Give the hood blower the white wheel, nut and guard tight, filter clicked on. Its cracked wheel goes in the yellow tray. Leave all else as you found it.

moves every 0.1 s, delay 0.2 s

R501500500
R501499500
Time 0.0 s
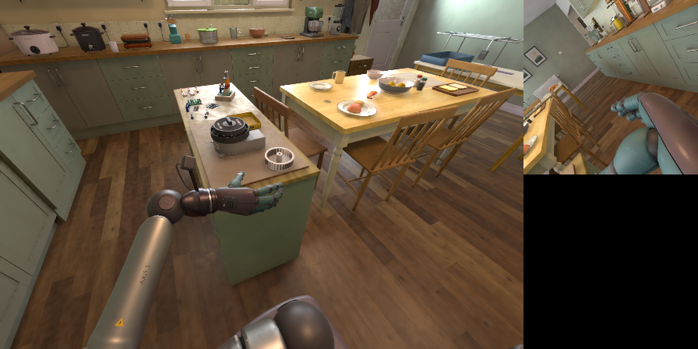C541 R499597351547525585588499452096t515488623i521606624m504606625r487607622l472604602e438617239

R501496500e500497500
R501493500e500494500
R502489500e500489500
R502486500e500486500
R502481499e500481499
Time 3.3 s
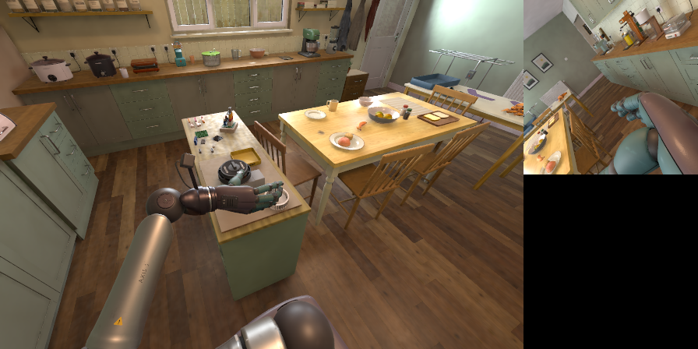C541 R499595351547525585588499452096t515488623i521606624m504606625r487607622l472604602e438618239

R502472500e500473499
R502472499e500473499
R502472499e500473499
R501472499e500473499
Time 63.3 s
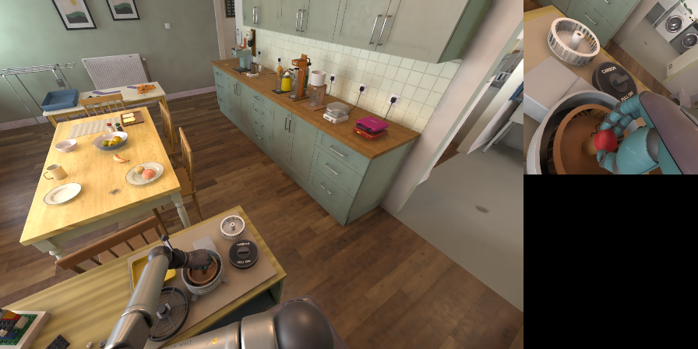C541 R436722354500600499579501561020t514528624i525564626m506563625r490541557l478541552e434635256

R499499499501459501500
R500496499501475501500
R499495499
R499495499
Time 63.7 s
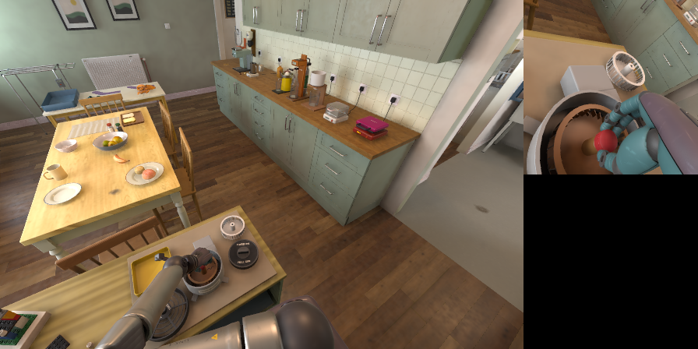C541 R436722354500600499527501596020t514528624i525563626m506563625r490542556l478541551e433618255

hold
hold
R499498499
R499500499
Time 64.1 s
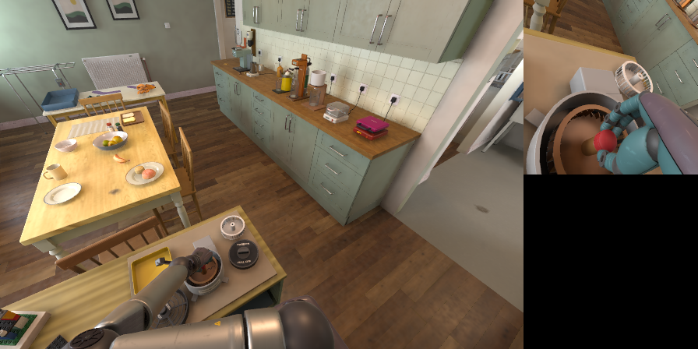C541 R437721353501600499517500598021t514528624i525564626m506563626r490542556l478541551e433611259

R499500499
Rt505524492i497485495m500487494r499501499
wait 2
R500500499t502513497i498492498m500493498
R501500499500501500500t499500500i501500500m499500500r501500500
Rt500498500i500502500m500502500
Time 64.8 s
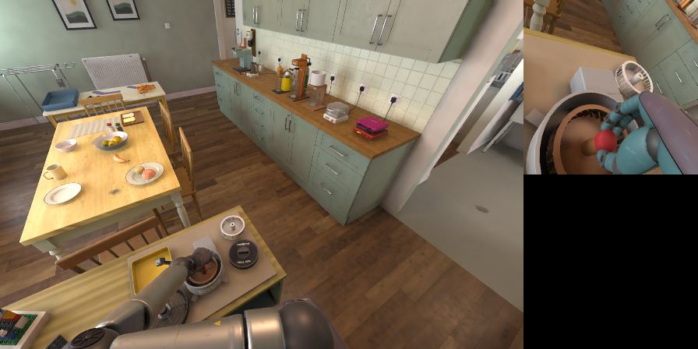C541 R436722354500600500517500598021t514528624i524564626m506563625r490543556l478542551e433611260

R501500499500503500500t500496500i500504500m500504500
R501500499500513501500t501491499i500511499m500511499r500498502l500499501
R501500500500525501500t501492500i499511499m500512499r500497504l501498505
R501499500500540500500t501496500i499507500m500508500r499498506l500499504
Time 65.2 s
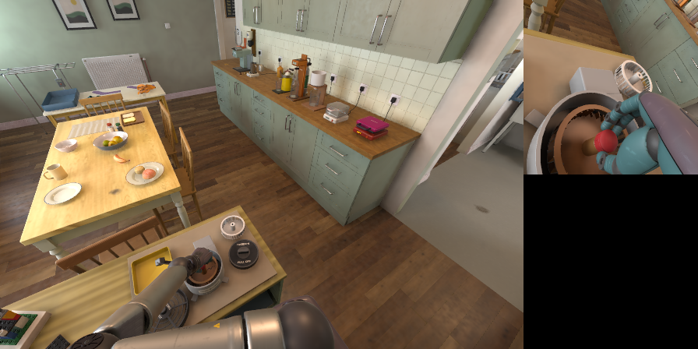C541 R436722354501600500520500598027t514524624i524567626m506566626r491543556l478541551e433613259

R501498500500551500500i499501500m501502500l500499503
R502499500500557499500m501499500l500499504
R503499500500559500500r500500502l501499504
R502499500500559500500m500499500r500500502l501500504
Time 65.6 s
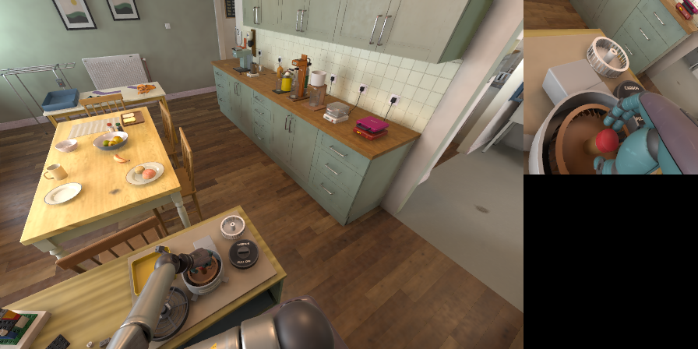C541 R436722354499600499564501577042t515518624i524575625m506576625r490540562l478540555e435631251

R502499500500559500500r500500502l501500502
R502499500499559500500r500500502
R502499500499559500500r500500502
R501499500499559501500
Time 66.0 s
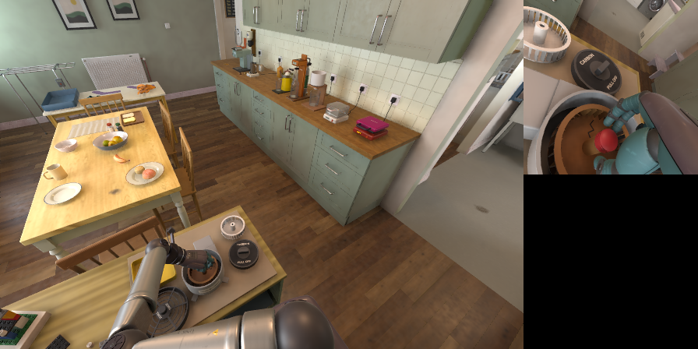C541 R436722353500600501599500515041t515519624i524575625m506575625r490540564l479539559e434636265

R501499501499559501500
R501498501499559501500
R501498500499557501500e510493548
R501498500500550501500
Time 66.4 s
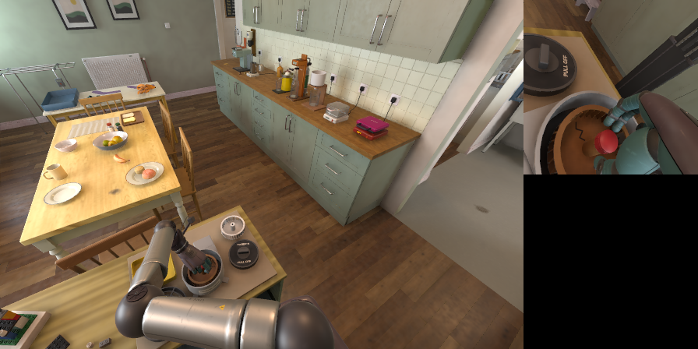C541 R437722353501600501584500446041t515519624i524575625m506575625r490540566l479539560e435635286

R500499500500541501500
R500499500500526501500
hold
R501499500
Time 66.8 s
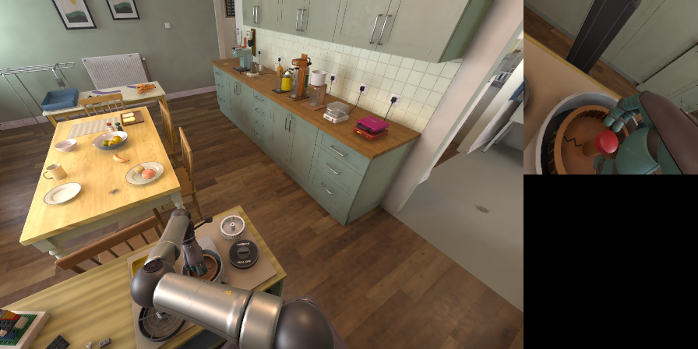C541 R436721353501600501540500408041t515519624i524575625m506575625r490540566l479539560e437632299

hold
R502499500500500501500
hold
hold
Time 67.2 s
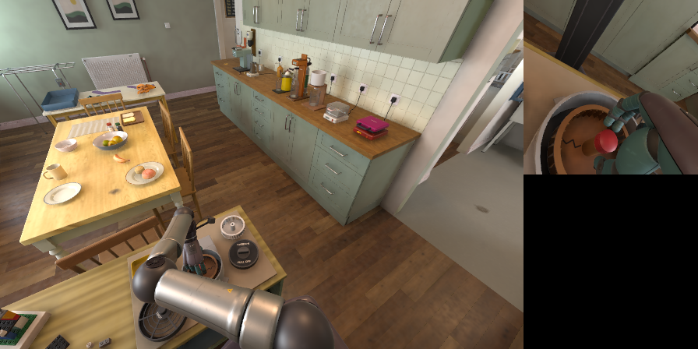C541 R436721353501600500534500406041t515519624i524575625m506575625r490540566l479539560e438631301

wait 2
Rt500505500i500495500m500495500
R501499500500499500500
Ri500495500m500495500
R501499500500499500500t500504500i500495500m500495500
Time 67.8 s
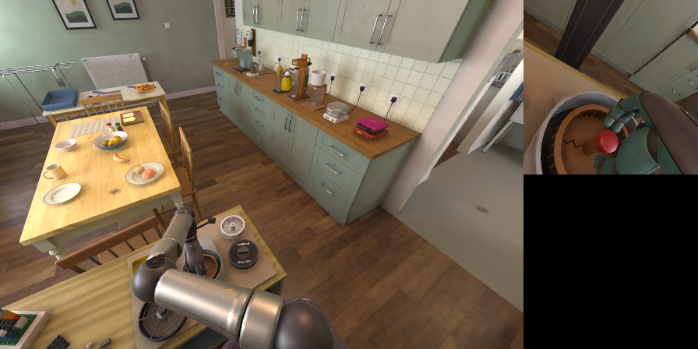C541 R437722353500600500534500406037t515521624i524572625m506572625r490540566l479539560e438630301

R501499499500499500500t500504500i500495500m500495500
Ri500495500m500495500
R502500499500499500500t500504500i500495500m500495500
R502500500500497500500t501500500i500499500m500499500
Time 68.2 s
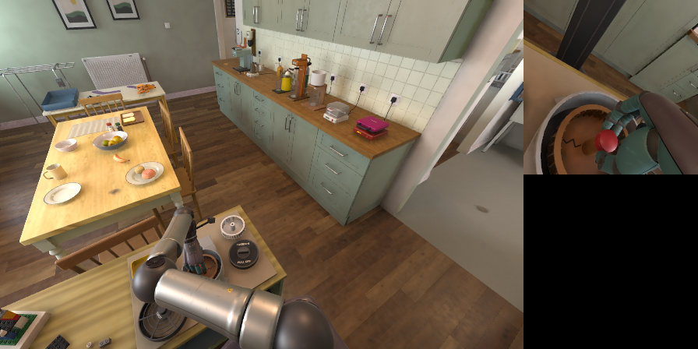C541 R436721353500600500535500406026t515526624i524567625m506566625r490540566l479539560e438631301

R501500500500487500500t501509498i499496499m500496498r500500499l500500499
R501499500500475500500t502519494i499492497m500492496r500500497l500500497
R501499500500460500500t502526491i498488496m499488495l501500497
R501499500500450500500t502524492r500500497
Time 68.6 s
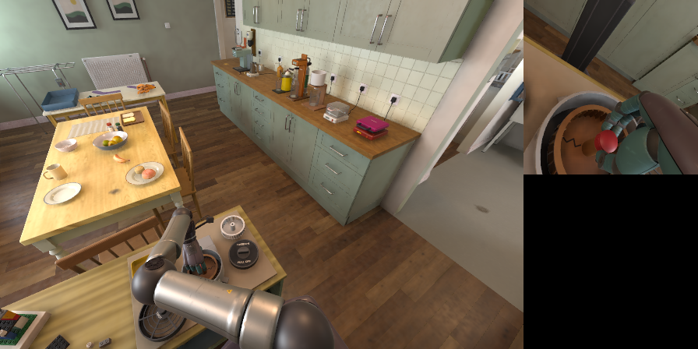C541 R436722353500600500544500410023t515527624i523565626m506565625r490540565l479539559e438631300

R501499499500444500500t502524492i498487496m499488495r500500497l501501497
R501499499500443500500
R502499499500442500500r500500497
R501499500500442500500r500501497l500500498e498509438
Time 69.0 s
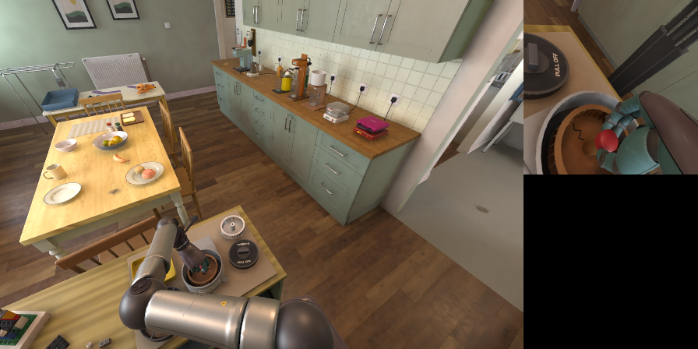C541 R436722353500600500587500451021t515528624i523564625m505564625r490540561l479539555e435634290

R501499500500442500500
R501499500501442500500r500501498l500501498
R502499499501442500500
R501499499501441500500
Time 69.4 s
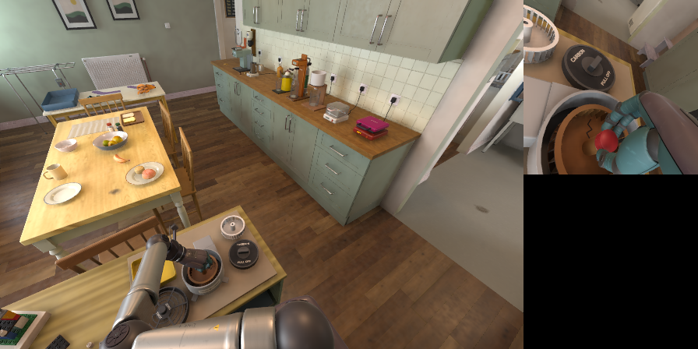C541 R436722354499600499598501521021t515528624i524564625m505564625r490541558l479540553e434637269

R501499499501441500500t501524492r500501499l500501499
R501499499501443500500
R502499499501450501500
R502498500501460501500r499501499
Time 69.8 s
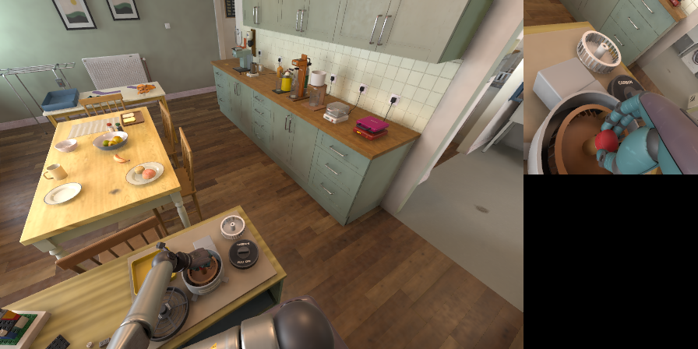C541 R436722354500600499559501581021t515528624i524564625m505564625r490542557l478541552e435633252

R502496500501476501500
R502494500501489500500
hold
hold
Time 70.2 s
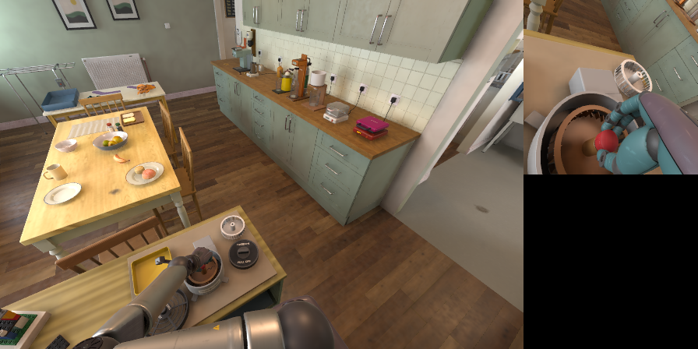C541 R436721354500600499518501598021t514528624i523564625m505564625r490542556l478542551e433614258

hold
hold
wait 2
R507490500500503500500
R515482500500506500500
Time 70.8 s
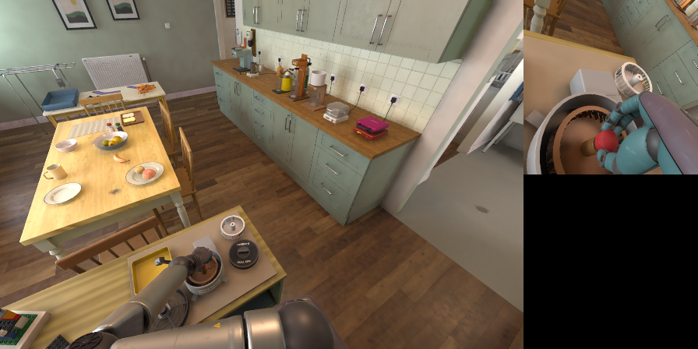C541 R436720354500600500517500599021t514528624i524564625m505564625r490542556l478542551e434612259

R531482502500513500500e502504488
R548489503500521500500e500512492
R563496504500528500500e498519497
R571498505500532500500e497520508
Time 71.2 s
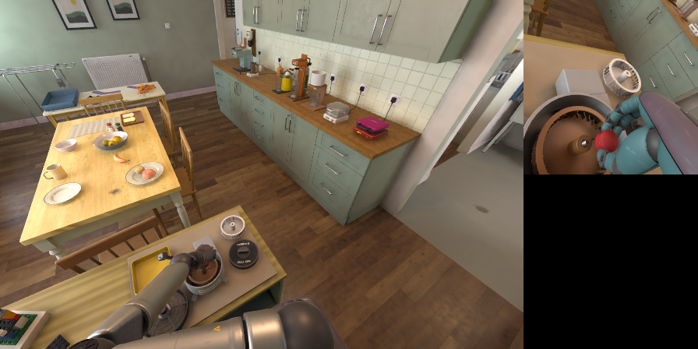C541 R443715354500600500527500596021t514528624i524564625m505564625r490542556l478542551e434610257

R575500505500534500500e496519515
R576499505500535500500e496519523
R576499504500535500500e496517530
R576500504500534500500e497517538
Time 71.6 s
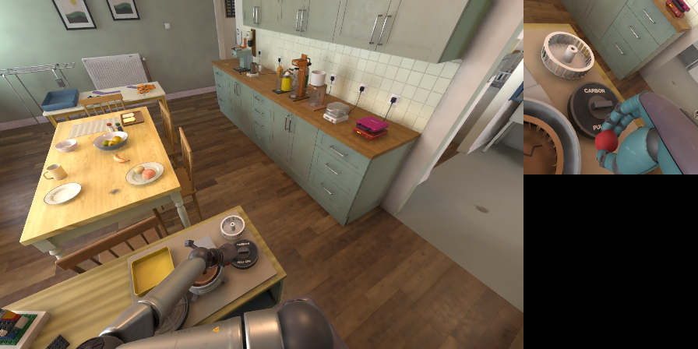C541 R467715356500600500562500578021t514528624i524564625m505564625r490542556l478542551e433617259

R573504504500534500500
R568511504500534499500
R552524503500534499500
R535536502500533499500
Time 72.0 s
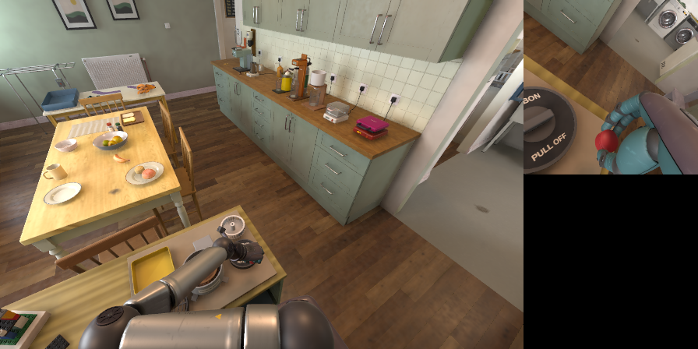C541 R494715357499600500589501545021t514528624i524564625m505564625r490542556l478542551e432622272

R518546501500529500500
R508549500500524500500
R503543499500515500500
R502534499500508500500
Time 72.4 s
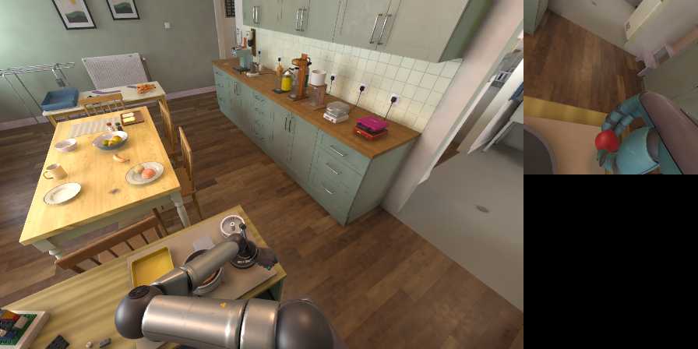C541 R505729358500600500600500508021t514528624i524564625m505564625r490542556l478542551e434635286

R501523499
R501516500
R500509500
hold
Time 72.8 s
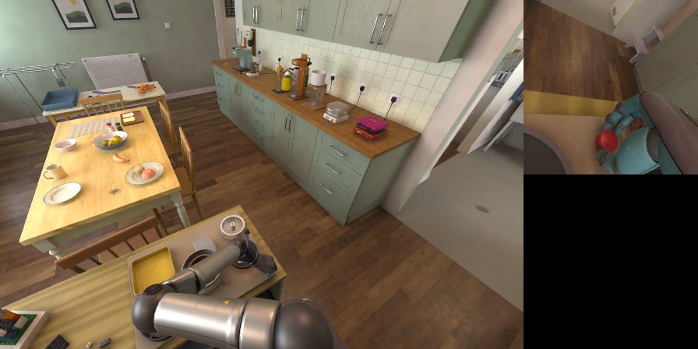C541 R506740358500600500600500497021t514528624i524564625m505564625r490542556l478542551e437644290

R501504499
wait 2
R501503499t501512497i499494498m501494498
R501502499t500501500i500500501m500499500
R501501499t500498500i500502500m500502500
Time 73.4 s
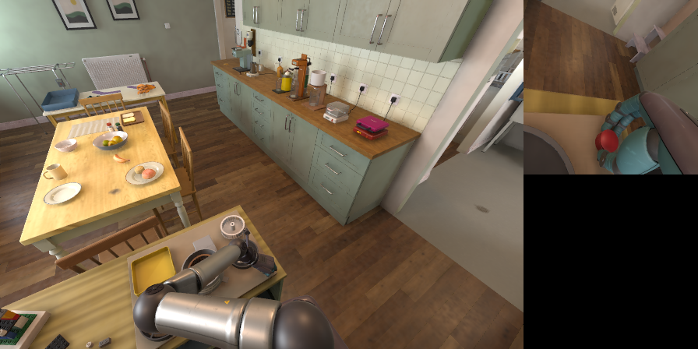C541 R506741358500600500600500497021t514528624i523564625m505564625r490542556l478542551e437645291

R501498499t500496500i500504500m499504500
R501485499t501490500i500512500m500511500r500499502l500499502e498493496
R501469499500498500500t501487500i500515500m500513500r501497503l500498504e495482494
R499453500500492500500t501492500i500509500m501509500r500498506l500499503e491470487
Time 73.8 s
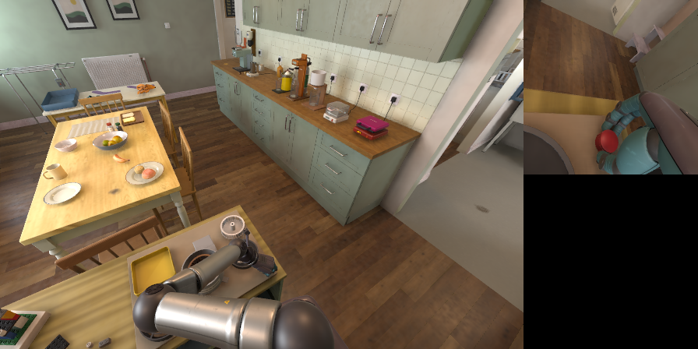C541 R506741358500600500600500497027t514525624i524567625m505567625r490542556l478542551e437645291

R494445499500485501500m501503500r500499504l501498503e489462480
R480446498500477500500t500501500r500500503l501498503
R463454497500471500500r500500502
R444470496500467500500r500500502l501500502
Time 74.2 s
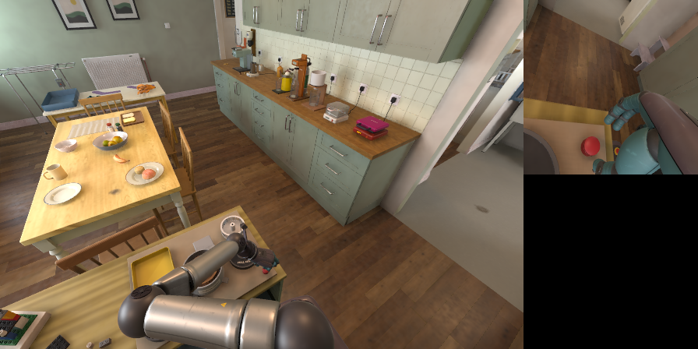C541 R504725358500600500600500509048t515515624i524578625m506578625r490540562l478539556e435636287

R432485495500466500500r500500502
R425495494500465500500r500500502l500500501
R422499494500465500500r500500502l500500501
R421500494500465500500e505493461
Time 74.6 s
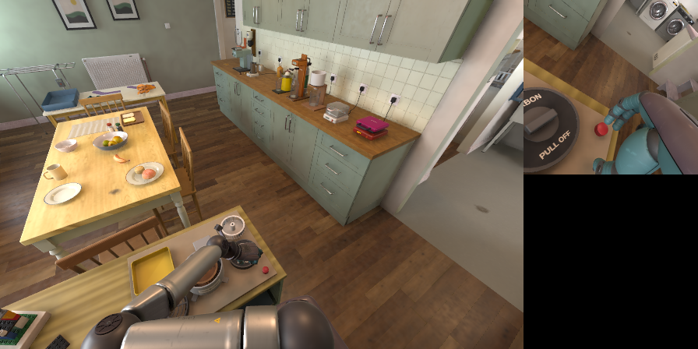C541 R484715357500600500588500547047t515516624i524578625m506578625r490540564l479539558e432625270

R422500494500466500500l500501501e505496467
R424502494500467501500
R430505495500470501500
R447511496500476501500
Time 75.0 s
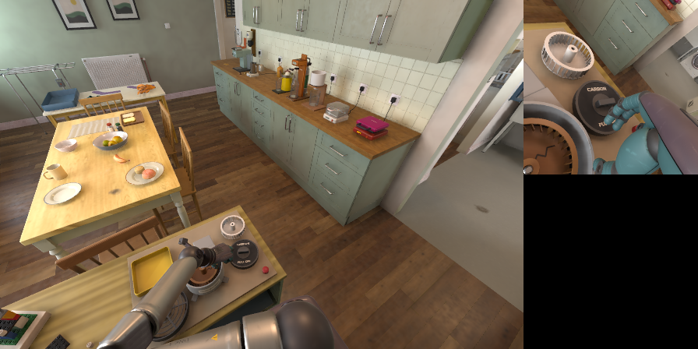C541 R455715355501600500560500580047t515516624i524578625m506578625r490540566l478539559e434622255

R466514497500484501500
R484511498500492501500
hold
R500501500500499500500
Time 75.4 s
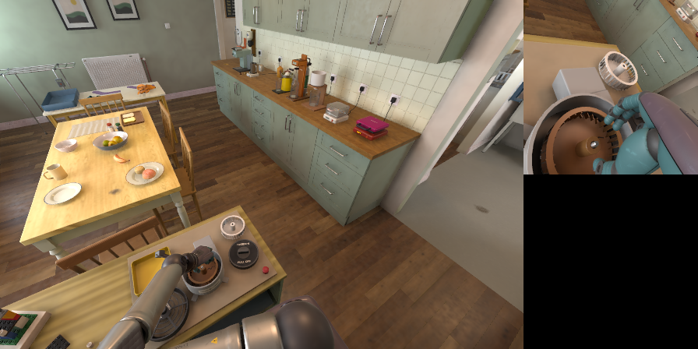C541 R437719354500600500536500593047t515516624i524578625m506578625r490540566l478539559e434621252

hold
hold
R501505500t500505500i500495500m500495500
R500510499
R500516499i500495500m500495500
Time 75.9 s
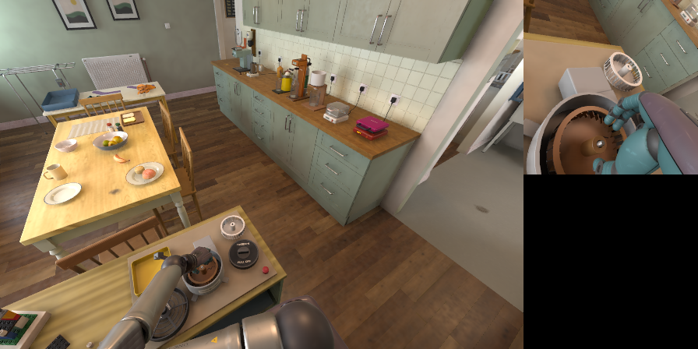C541 R436720354500600499534500594046t515516624i524578625m506577625r490540566l478539559e434622252

R501518499t500504500i500495500m500495500
R502516499i500495500m500495500
R502511499t500503500i500495500m500495500
R502505500t500503500i500495500m500495500
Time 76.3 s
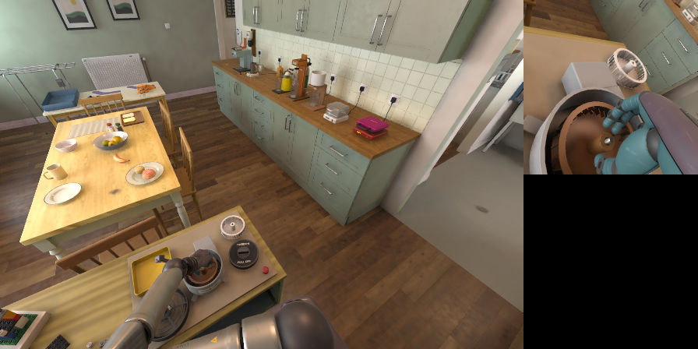C541 R436726354500600499534500594034t515522624i524571625m506570625r490540566l478539559e434626253

Rt500504500i500495500m500495500
Rt500504500i500495500m500495500
Rt500504500i500495500m500498500
Rt500504500i500495500m500501500
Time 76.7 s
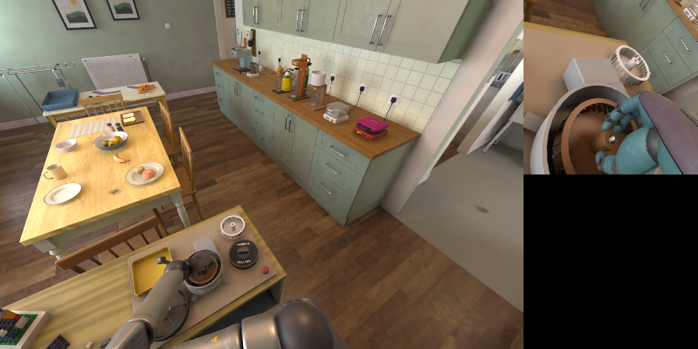C541 R436728354500600499534500594024t515526624i524565625m506565625r490540566l478539559e434628253

Rt500504500i500500499
Rt500504499i499497499m500496499
Rt501513496i499492497m500491497r500501498l501500498
Rt502522492i498486496m499487495r500500497
Rt502520493i498488496m499489495l501500497
Rt502515495i498491497m500492496r500500497
Rm500492497r500500497l501500498
